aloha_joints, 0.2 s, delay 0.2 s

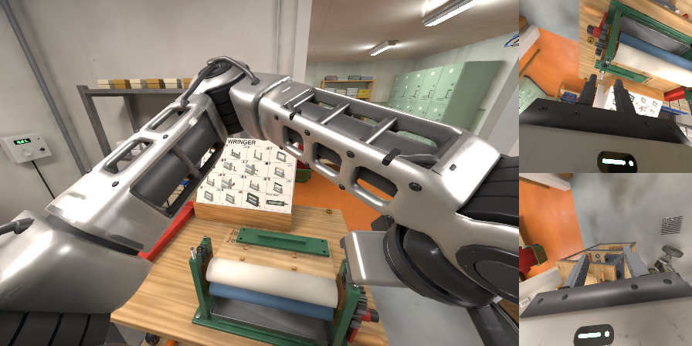R joints 105 93 -72 136 94 -93 -76, 337 -340 329, 48 0 -88, -77 -48 -42, 61. L joints 120 12 -94 121 92 -99 -42, 350 33 298, 48 23 -85, -51 86 -6, 32. Torso joints 470. Base. Head 37 25. Camera 113 55 537, 72 55 -42, 61 -79 0
[2.093, 0.208, -1.646, 2.116, 1.613, -1.721, -0.732, 0.29, 1.840, 1.631, -1.250, 2.375, 1.644, -1.623, -1.320, 0.56, 0.470, 0.000, 0.000, 0.000, 0.654, 0.431]

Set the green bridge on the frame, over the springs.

[1.999, 0.530, -1.688, 2.130, 1.557, -1.650, -0.650, 0.29, 1.839, 1.635, -1.250, 2.377, 1.644, -1.621, -1.322, 0.56, 0.470, 0.000, 0.000, 0.000, 0.652, 0.431]
